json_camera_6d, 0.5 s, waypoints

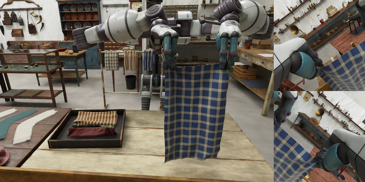R 118 -102 687, -2 100 -1, 10 -1 -99, 0, tips 18 51 153, 32 61 154, 6 65 155. L 317 -97 661, -4 99 12, 21 -11 97, 0, tips 22 -53 154, 31 -67 156, 7 -59 154. Base. Camera 1402, -2 -93 -36
{"right": {"position": [0.118, -0.102, 0.687], "rotation": [0.995, 0.019, 0.102, 0.102, -0.011, -0.995], "gripper": 0.000, "thumb": [0.018, 0.051, 0.153], "index": [0.032, 0.061, 0.154], "middle": [0.006, 0.065, 0.155]}, "left": {"position": [0.317, -0.097, 0.661], "rotation": [-0.977, -0.060, 0.204, 0.210, -0.107, 0.972], "gripper": 0.000, "thumb": [0.022, -0.053, 0.154], "index": [0.031, -0.067, 0.156], "middle": [0.007, -0.059, 0.154]}, "base": [0.000, 0.000, 0.000]}

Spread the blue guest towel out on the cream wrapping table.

{"right": {"position": [0.118, -0.104, 0.682], "rotation": [0.999, 0.033, 0.032, 0.033, -0.010, -0.999], "gripper": 0.000, "thumb": [0.022, 0.064, 0.149], "index": [0.030, 0.053, 0.151], "middle": [0.006, 0.061, 0.153]}, "left": {"position": [0.317, -0.101, 0.655], "rotation": [-0.978, -0.033, 0.207, 0.209, -0.101, 0.973], "gripper": 0.000, "thumb": [0.024, -0.079, 0.143], "index": [0.029, -0.049, 0.148], "middle": [0.007, -0.052, 0.150]}, "base": [0.000, 0.000, 0.000]}
